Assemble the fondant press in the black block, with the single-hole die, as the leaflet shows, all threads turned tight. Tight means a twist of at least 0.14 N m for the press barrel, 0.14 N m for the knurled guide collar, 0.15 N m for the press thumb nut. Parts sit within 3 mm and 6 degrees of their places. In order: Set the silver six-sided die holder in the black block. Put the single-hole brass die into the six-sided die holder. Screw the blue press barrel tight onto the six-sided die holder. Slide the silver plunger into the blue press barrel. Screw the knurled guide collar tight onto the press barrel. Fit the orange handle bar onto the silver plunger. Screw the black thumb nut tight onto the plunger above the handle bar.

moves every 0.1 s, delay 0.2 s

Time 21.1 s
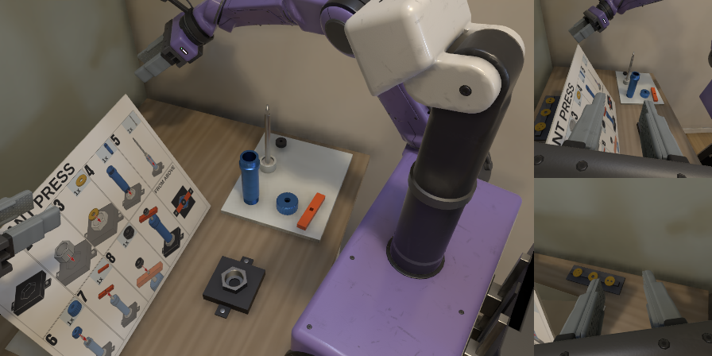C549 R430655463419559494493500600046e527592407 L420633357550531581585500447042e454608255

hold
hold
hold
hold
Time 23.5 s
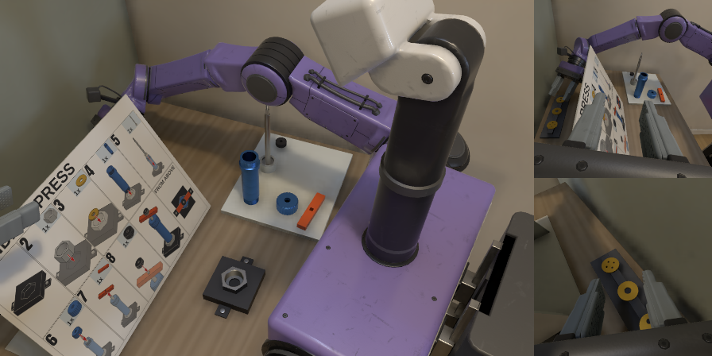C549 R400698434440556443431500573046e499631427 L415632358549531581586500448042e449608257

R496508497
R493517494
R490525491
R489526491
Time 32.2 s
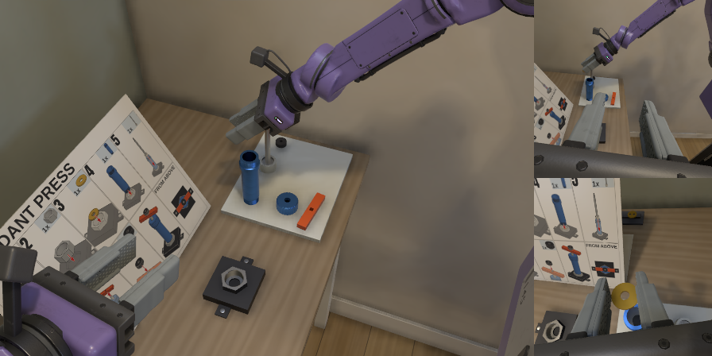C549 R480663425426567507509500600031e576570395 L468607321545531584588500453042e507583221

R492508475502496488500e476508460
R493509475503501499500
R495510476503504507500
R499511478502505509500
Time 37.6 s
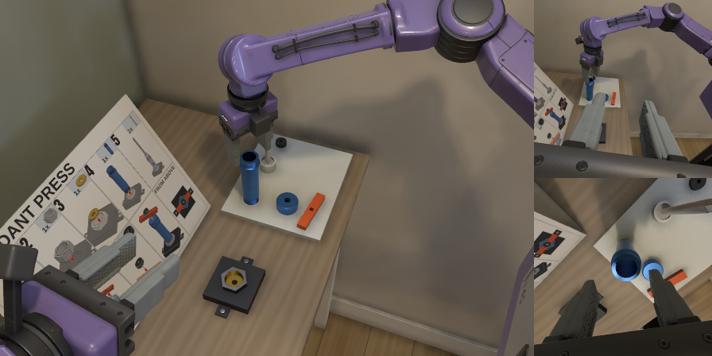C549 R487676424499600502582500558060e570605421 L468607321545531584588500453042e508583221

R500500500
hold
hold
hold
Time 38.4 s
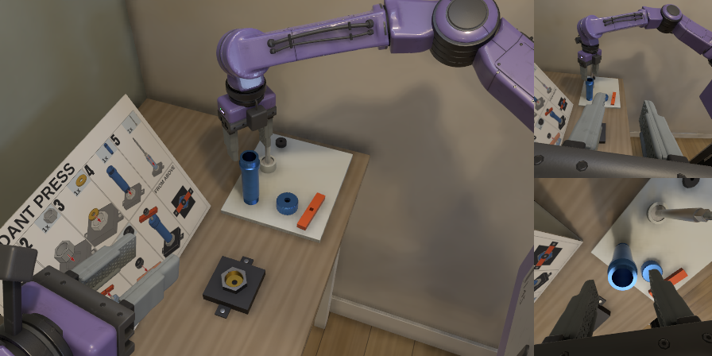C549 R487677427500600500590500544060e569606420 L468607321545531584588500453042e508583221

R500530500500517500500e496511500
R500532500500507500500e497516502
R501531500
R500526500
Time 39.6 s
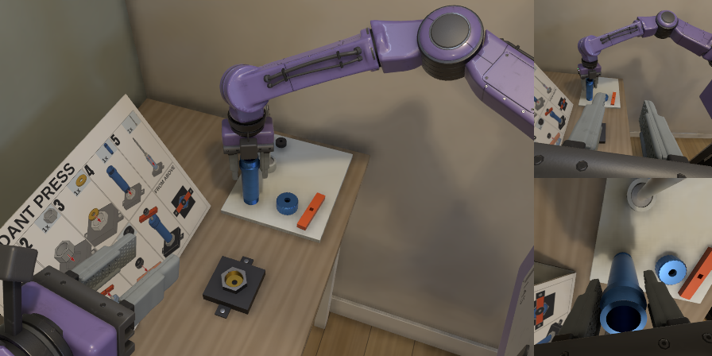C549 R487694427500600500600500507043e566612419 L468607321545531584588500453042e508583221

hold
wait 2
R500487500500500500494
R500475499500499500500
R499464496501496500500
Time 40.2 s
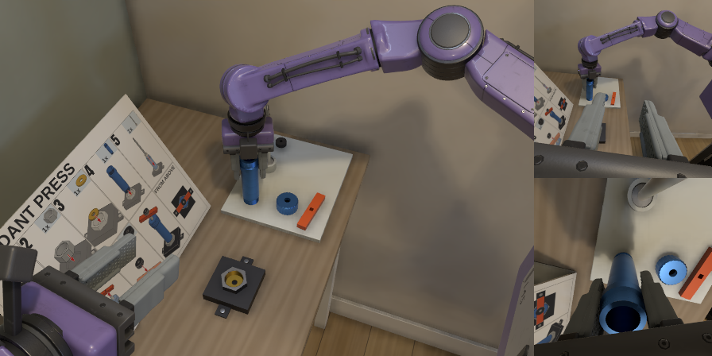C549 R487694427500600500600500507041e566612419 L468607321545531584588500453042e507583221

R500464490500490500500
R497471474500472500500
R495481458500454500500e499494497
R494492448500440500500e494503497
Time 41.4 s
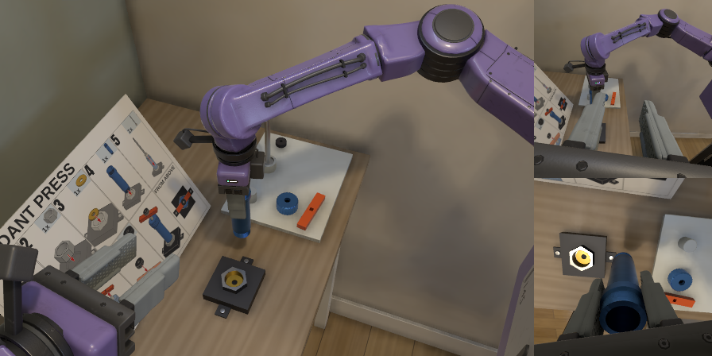C549 R483680393501600500498500600041e562611416 L468607321545531584588500453042e508583221

R496514467500463500500
R498511482499480500500
hold
R500501499
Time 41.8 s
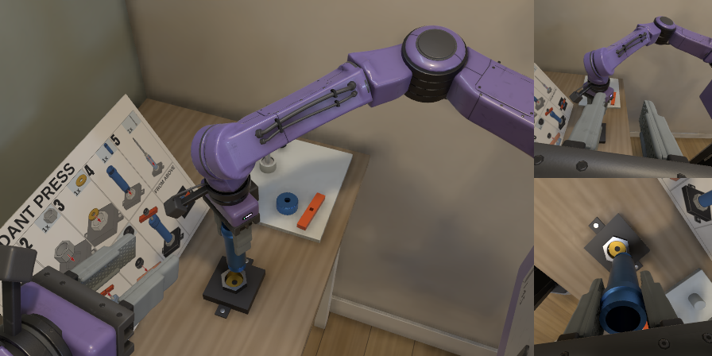C549 R481685378501600501436500577041e557616411 L468607321545531584588500453042e508583221

hold
hold
R499502499
R497505498500500501500
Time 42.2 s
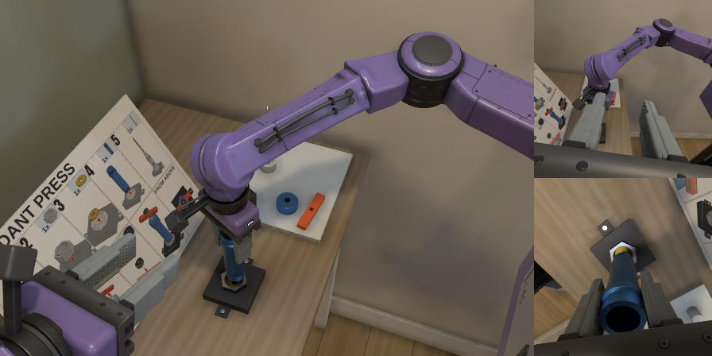C549 R481686376501600500431501572041e556617410 L468607321545531584588500453042e508583221

R497508498
R498508499
R500508500
R500507500
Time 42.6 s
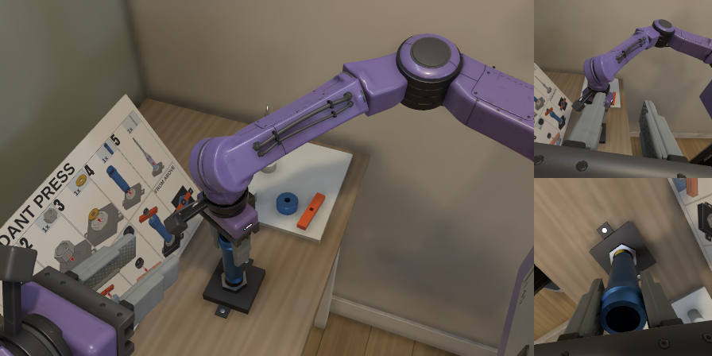C549 R480688375500600500431500572041e555618410 L468607321545531584588500453042e508583221

hold
R500502499
hold
hold
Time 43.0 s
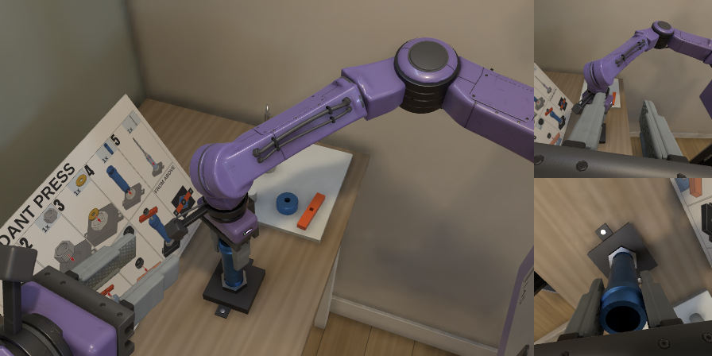C549 R480690375500600500431500572041e555620409 L468607321545531584588500453042e508583221

R501499500
hold
R501502500
R500505500500503500500
R500505500500517500500
R500502500500535499500e497495496
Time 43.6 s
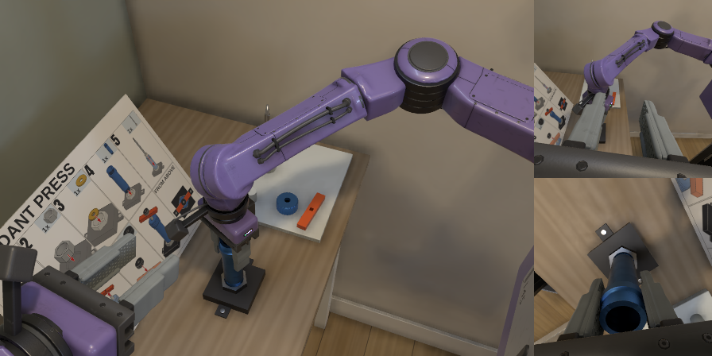C549 R480691375500600500431500572041e555620409 L468607321545531584588500453042e508583221

R500502500500552500500
R500502500500562500500
R500502500500567500500e498487495
R500502500501568500500
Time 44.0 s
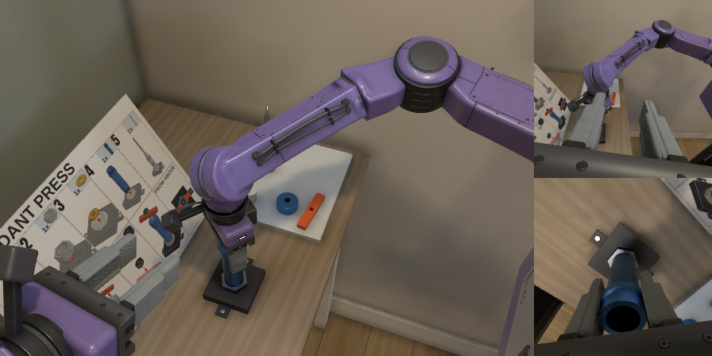C549 R480692375500600500459500591041e555618408 L468607321545531584588500453042e507583221

R500502500501568499500
R500502501500568500500
R500502501500568500500e498484491
R500502500501569500500
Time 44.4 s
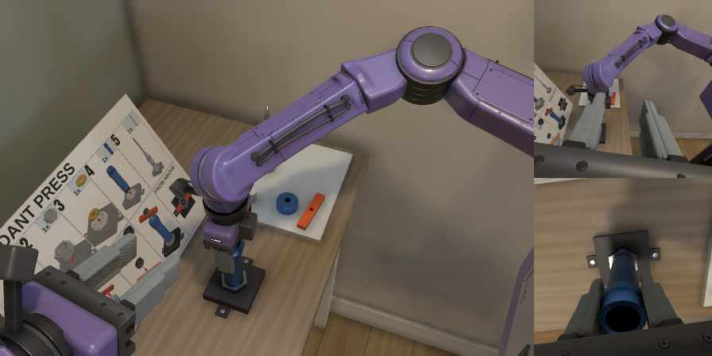C549 R480692375500600500539500592041e554612406 L468607321545531584588500453042e507583221

R500502500501569499500
R500502500500568499500e497485487
R500502501500568499500
R501502501500568499500
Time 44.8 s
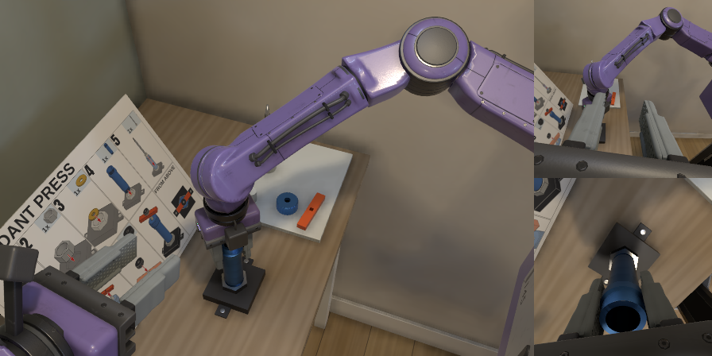C549 R480692375500600500595500532041e553606402 L468607321545531584588500453042e507583221

R501502501501568499500e497485483
R501502500501568499500
R500501500501568499500
R500501500500568500500
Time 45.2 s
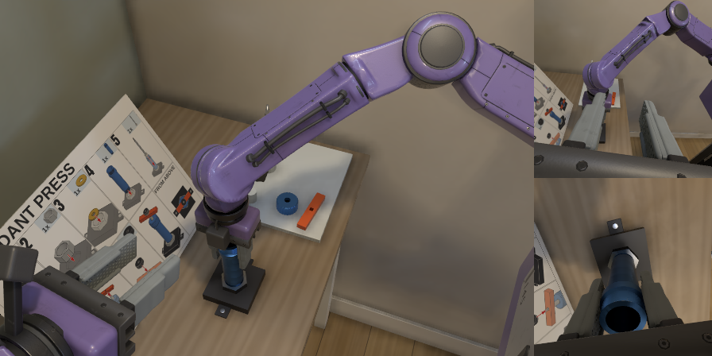C549 R480692375500600499587500451041e552600397 L468607321545531584588500453042e508583221

R500501500500568500500e497488481
R500501500500568500500
R500501500500568499500
R500501500500568499500
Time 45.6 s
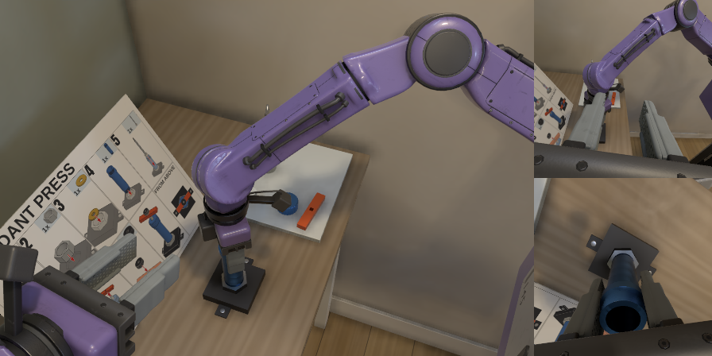C549 R480692375500600500523500403041e552595390 L468607321545531584588500453042e508583221

R500501500501568499500
R500501500501567500500
R500501501501562500500e498496483
R500501501501554500500e499499492
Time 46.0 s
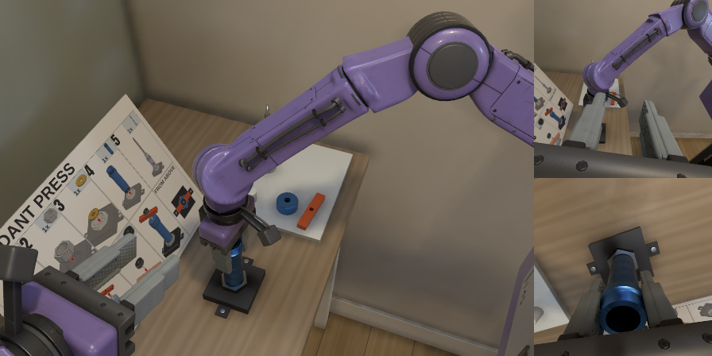C549 R480692375500600499443500418041e551592382 L468607321545531584588500453042e508583221

R500501501500536500500
hold
hold
hold
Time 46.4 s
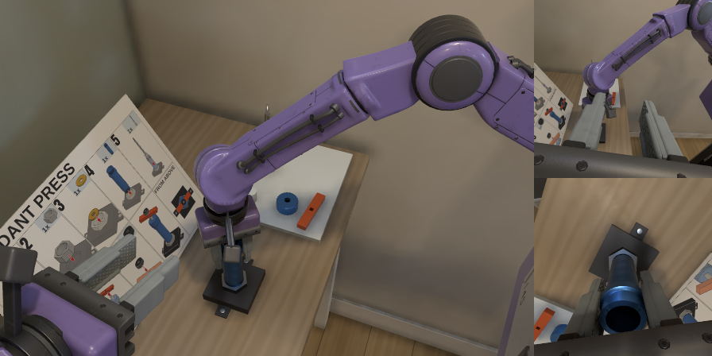C549 R480692375500600500404500472041e550591378 L468607321545531584588500453042e508583221

hold
R500501501501481499510
R500501501500461500508
R500500500500441500500
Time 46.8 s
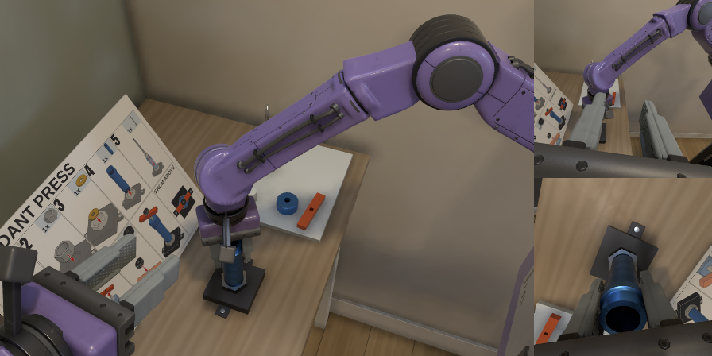C549 R480692375500600500403500476041e550591378 L468607321545531584588500453042e508583221

R501499500500432500500
R501499500500428500500e503509526
R500499500500427500500
R500499501500428500500
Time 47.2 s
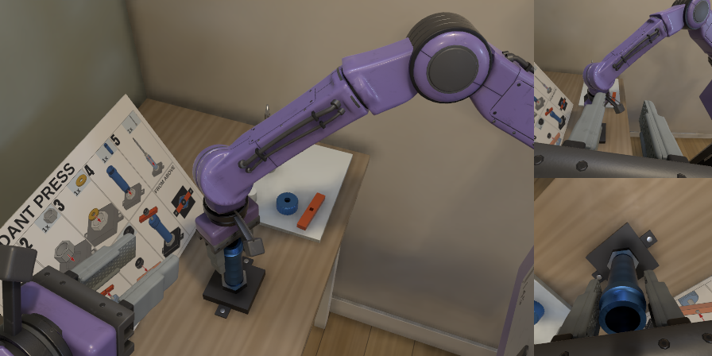C549 R480692375500600500433500426049e551592383 L468607321545531584588500453042e508583221

R500499501500427500500
R500499500500427500500e503515523
R500500499500427500500
R500500500500428500500
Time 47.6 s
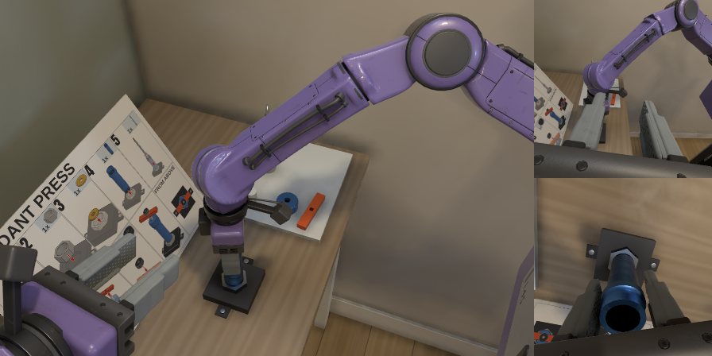C549 R480692375500600500516500401049e552596392 L468607321545531584588500453042e508583221

R500500500500428500500
R500500500500427500500e503520518
R500500500500427500500
R500500500499427500500
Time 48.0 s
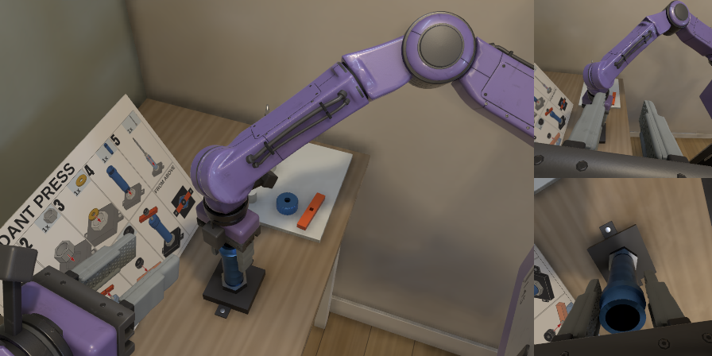C549 R480692375500600500587500451049e553602399 L468607321545531584588500453042e507583221

R500500501499427500500
R500500500500427500500e502519511
R500500500500427500500
R500500500500427500500
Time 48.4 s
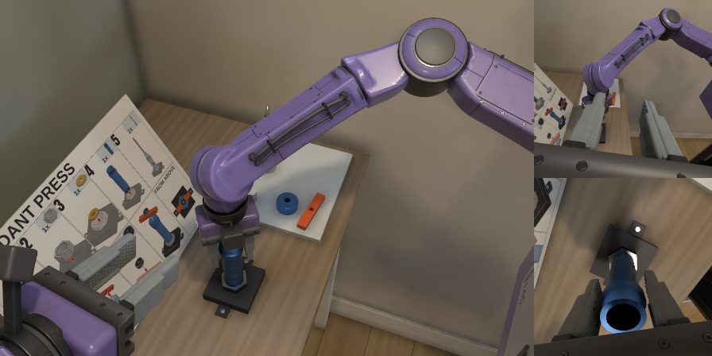C549 R480692375500600500593500537049e554608404 L468607321545531584588500453042e508583221

R500500500500427500500e503517508
R501500500500427500500
R501500500499428500500e503521508
R500500500499433500500
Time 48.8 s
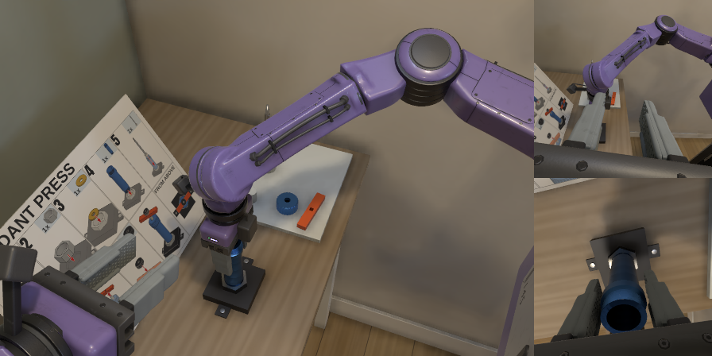C549 R480692375501600500529500596049e554615407 L468607321545531584588500453042e508583221

R500500500499445500494
R500500500500481500500
R500500500500520500494
R500500500501551500500e499490497
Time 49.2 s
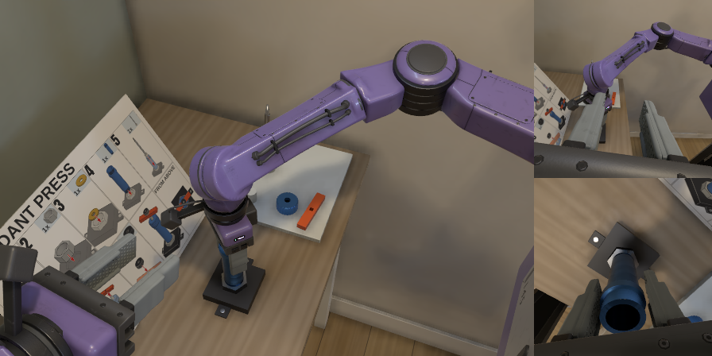C549 R480692375500600500449500586043e555621409 L468607321545531584588500453042e508583221

R500500500500566500494
R500500500501572500500
R500500500501573500500e498482493
R500500500501573500500
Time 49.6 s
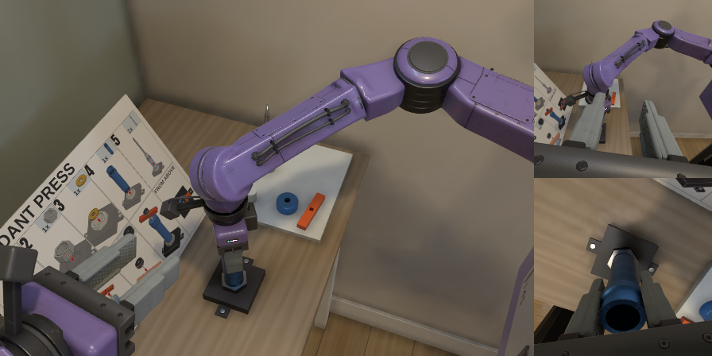C549 R480692375500600500489500599040e555618408 L468607321545531584588500453042e508583221

R500500500501573500500
R500500501501573500500e498481490
R500500501501573500500
R500500500500573499500
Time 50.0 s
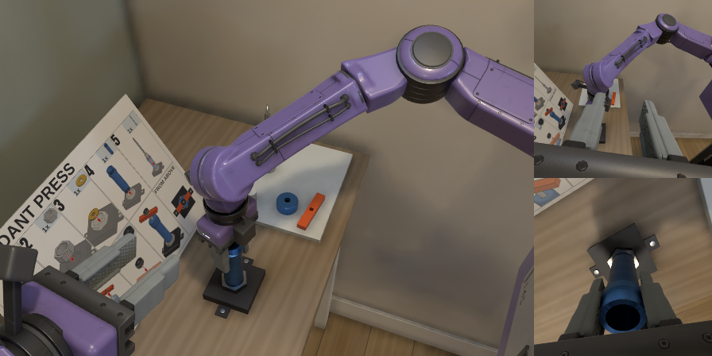C549 R480692375500600500571500571040e554612406 L468607321545531584588500453042e508583221

R501500500500573499500e496483486
R501500500500573499500
R501501500501573499500
R501501500501573499500e496485482
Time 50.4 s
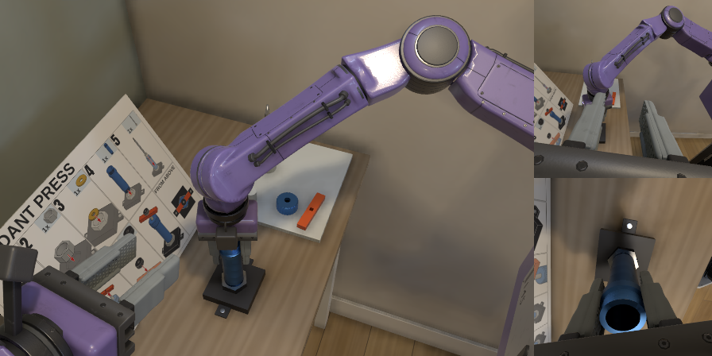C549 R480692375500600499599500489040e553605402 L468607321545531584588500453042e508583221

R501501500500573499500
R500501500500573500500
R500501500500573500500
R500501500500573500500
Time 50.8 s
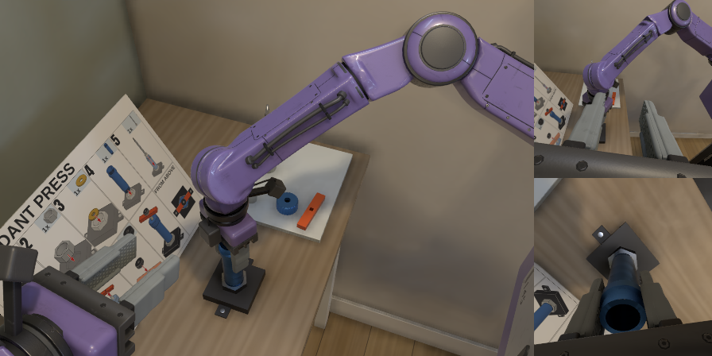C549 R480692375500600500553500415040e552599396 L468607321545531584588500453042e507583221

R500501500500573500500e497489478
R500501500500573500500
R500501500500572500500
R500501500500567500500
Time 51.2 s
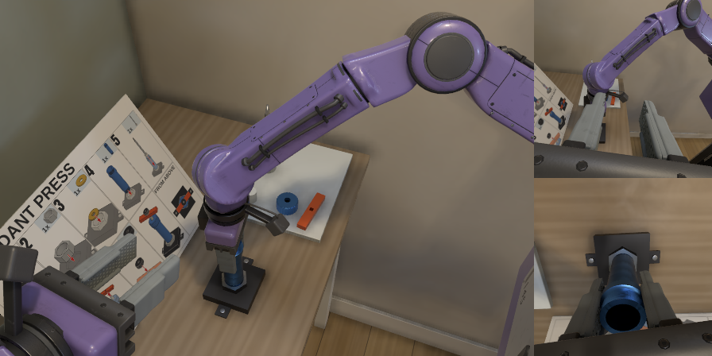C549 R480692375500600500467500406040e551594387 L468607321545531584588500453042e507583221

R500500500501558500500
R500500500501538500500
hold
hold
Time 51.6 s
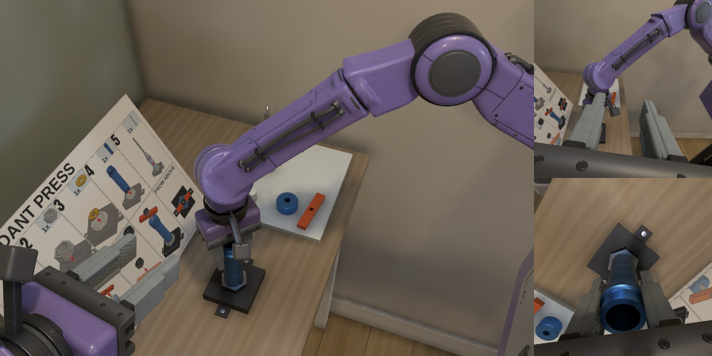C549 R480692375500600499408500461040e550591379 L468607321545531584588500453042e508583221

R500500501
hold
hold
hold
R500500500500481500510e501502510
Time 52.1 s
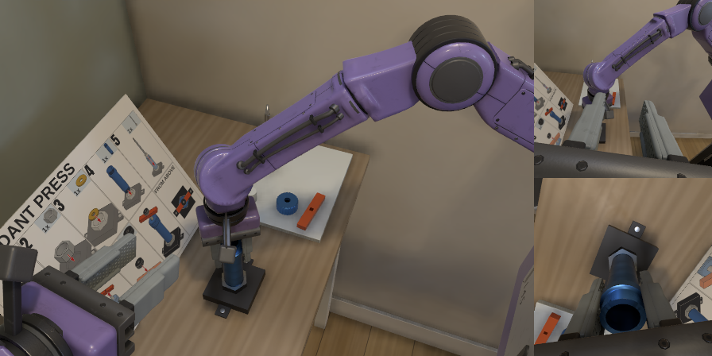C549 R480692375500600500403500476040e550591377 L468607321545531584588500453042e508583221

R500500500500461500509
R500500500500442500500
R500500500500434500500
R500500500500429500500
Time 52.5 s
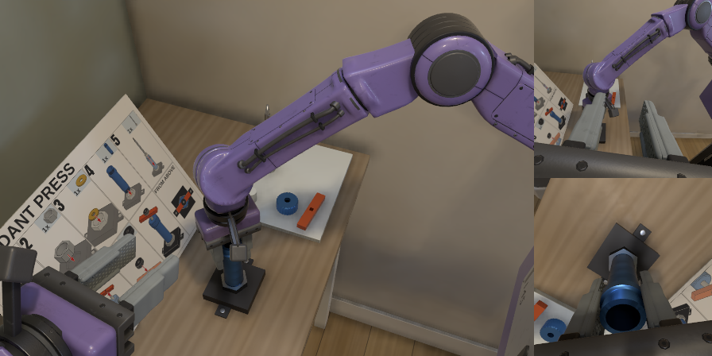C549 R480692375500600500414500450040e550591380 L468607321545531584588500453042e508583221

R500500500500427500500e503512526
R500500500500427500500
R501500501500427500500
R501500501500427500500
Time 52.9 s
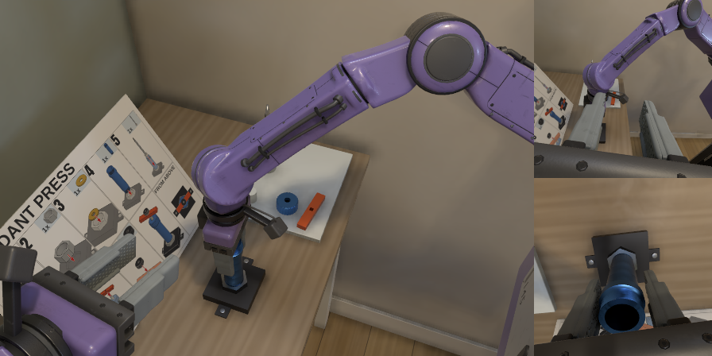C549 R480692375500600500483500402049e551594388 L468607321545531584588500453042e508583221

R500500500500427500500e503517521
R500500499500427500500
R500500500500428500500
R500500500500428500500e503518517
